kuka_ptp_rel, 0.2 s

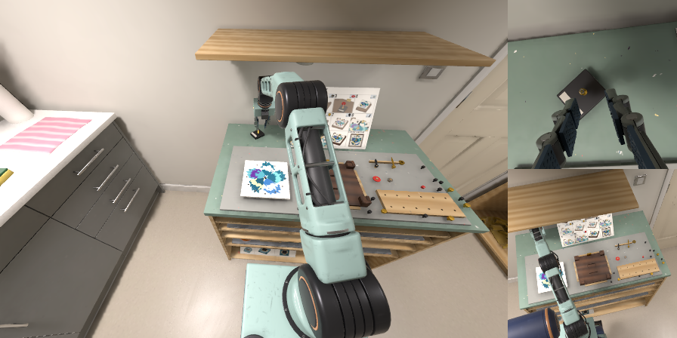R joints -12 56 -1 56 -1 45 3, 777 147 945, 38 6 -92, 16 -99 0, 36. Torso joints 358. Base. Camera -2 140 1490, 65 4 -76, 6 -100 0

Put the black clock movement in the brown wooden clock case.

PTP_REL {A1 -0.60, A2 3.15, A3 0.13, A4 -5.37, A5 -0.05, A6 1.05, A7 0.36}
